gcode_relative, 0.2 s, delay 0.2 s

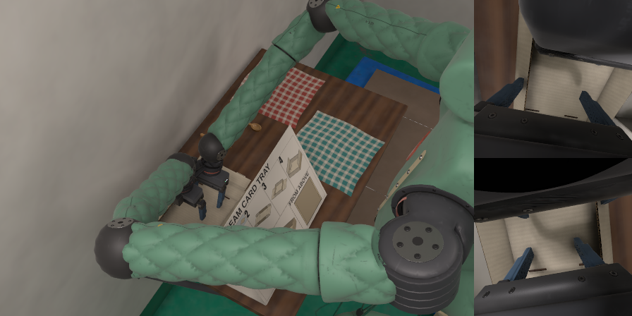R 691 -45 17, 0 26 -97, 100 1 0, 80. L 723 25 37, -1 0 -100, -100 5 1, 110. Base. Camera 136 738 1534, 29 -51 -81, -87 -49 -1

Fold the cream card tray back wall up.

T1 G91 G1 X0.0 Y0.0 Z0.0 A0.0 B0.0 C0.0 S80.0
